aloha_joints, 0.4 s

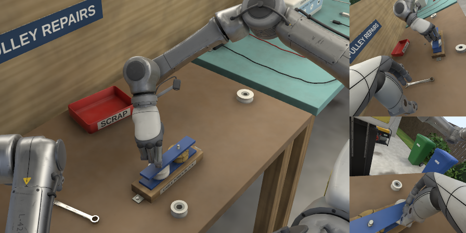R joints 101 31 -119 73 -13 67 75, 558 21 75, -13 -5 -99, -66 75 5, 0, tips 18 40 122, 19 63 123, 7 47 71, -11 45 62. L joints 43 77 -23 117 98 -72 -8, 586 324 181, 0 0 -100, -58 82 0, 47, tips 13 -19 134, 26 -82 135, 6 -82 135, -11 -44 71. Torso joints 669. Base. Camera 6 628 861, 50 -61 -61, -77 -64 1
[0.756, 1.337, -0.401, 2.041, 1.706, -1.256, -0.135, 0.46, 0.013, -0.019, 0.134, 0.026, -0.082, 0.135, 0.006, -0.082, 0.135, -0.011, -0.044, 0.071, 1.761, 0.546, -2.075, 1.269, -0.236, 1.167, 1.309, 0.00, 0.018, 0.040, 0.122, 0.019, 0.063, 0.123, 0.007, 0.047, 0.071, -0.011, 0.045, 0.062, 0.669, 0.000, 0.000, 0.000]

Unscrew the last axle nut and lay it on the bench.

[0.758, 1.336, -0.401, 2.041, 1.707, -1.257, -0.134, 0.45, 0.014, -0.019, 0.134, 0.026, -0.082, 0.135, 0.006, -0.082, 0.135, -0.011, -0.044, 0.072, 1.801, 0.257, -2.110, 0.926, -0.485, 1.713, 0.661, 0.00, 0.019, 0.047, 0.119, 0.020, 0.056, 0.121, 0.007, 0.048, 0.068, -0.011, 0.046, 0.061, 0.669, 0.000, 0.000, 0.000]
